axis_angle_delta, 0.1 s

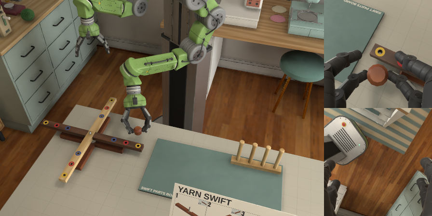R 336 -188 1065, 5 4 -100, 84 -54 2, 126, tips 18 -74 147, 18 74 147, -18 74 147, -18 -74 147. L 442 273 960, 38 55 -75, 82 -58 -1, 49, tips 19 33 146, 18 -33 146, -18 -22 148, -18 21 148. Base. Camera 968 1012 1991, -47 -52 -71, -74 68 -1

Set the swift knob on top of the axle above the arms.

right position: 0.0 0.0 0.0
left position: 4.6 -4.3 1.1; rotation: -0.03 0.00 -1.00 13.5; gripper: 4.9; thumb: 0.0 0.0 0.0; index: 0.0 0.0 0.0; middle: 0.0 1.5 -0.5; ring: 0.0 -1.5 -0.5
